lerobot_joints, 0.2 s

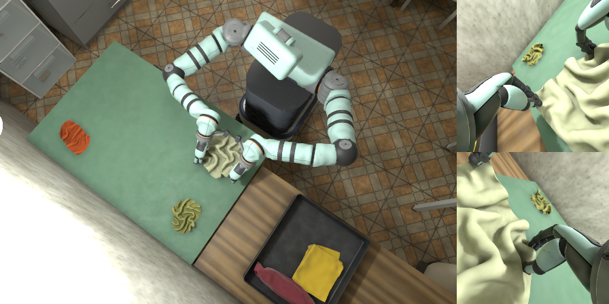R joints 97 48 -52 105 84 -107 96, 648 -64 15, 2 0 -100, 99 14 2, 36, tips 12 15 105, 18 63 106, 3 64 106. L joints 136 62 -99 107 94 -76 99, 646 97 58, 1 0 -100, -100 6 -1, 0, tips 10 -42 103, 17 -33 102, 2 -43 106. Torso joints 39. Base. Camera 823 202 1245, -20 -15 -97, -57 82 -1
{"right_j1.pos": 96.6, "right_j2.pos": 48.2, "right_j3.pos": -52.0, "right_j4.pos": 104.5, "right_j5.pos": 83.9, "right_j6.pos": -107.4, "right_j7.pos": 96.3, "right_grip.pos": 44, "right_thumb_x.pos": 12.1, "right_thumb_y.pos": 15.2, "right_thumb_z.pos": 104.8, "right_index_x.pos": 17.8, "right_index_y.pos": 63.3, "right_index_z.pos": 105.6, "right_middle_x.pos": 3.0, "right_middle_y.pos": 64.0, "right_middle_z.pos": 105.5, "left_j1.pos": 135.8, "left_j2.pos": 62.2, "left_j3.pos": -98.8, "left_j4.pos": 106.7, "left_j5.pos": 94.2, "left_j6.pos": -75.7, "left_j7.pos": 99.0, "left_grip.pos": 0, "left_thumb_x.pos": 9.6, "left_thumb_y.pos": -42.0, "left_thumb_z.pos": 102.6, "left_index_x.pos": 16.8, "left_index_y.pos": -33.0, "left_index_z.pos": 101.7, "left_middle_x.pos": 2.2, "left_middle_y.pos": -43.5, "left_middle_z.pos": 105.7, "t1.pos": 38.6, "forward.pos": 0.0, "left.pos": 0.0, "turn_left.pos": 0.0}

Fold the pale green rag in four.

{"right_j1.pos": 96.1, "right_j2.pos": 48.1, "right_j3.pos": -52.1, "right_j4.pos": 104.4, "right_j5.pos": 83.2, "right_j6.pos": -107.0, "right_j7.pos": 96.1, "right_grip.pos": 45, "right_thumb_x.pos": 12.3, "right_thumb_y.pos": 15.3, "right_thumb_z.pos": 104.9, "right_index_x.pos": 17.8, "right_index_y.pos": 63.2, "right_index_z.pos": 105.6, "right_middle_x.pos": 2.6, "right_middle_y.pos": 64.2, "right_middle_z.pos": 105.8, "left_j1.pos": 135.8, "left_j2.pos": 62.1, "left_j3.pos": -98.8, "left_j4.pos": 106.6, "left_j5.pos": 94.2, "left_j6.pos": -75.6, "left_j7.pos": 98.9, "left_grip.pos": 0, "left_thumb_x.pos": 17.4, "left_thumb_y.pos": -70.3, "left_thumb_z.pos": 85.2, "left_index_x.pos": 14.7, "left_index_y.pos": -18.2, "left_index_z.pos": 91.9, "left_middle_x.pos": 4.5, "left_middle_y.pos": -30.8, "left_middle_z.pos": 98.5, "t1.pos": 38.5, "forward.pos": 0.0, "left.pos": -0.2, "turn_left.pos": 0.0}
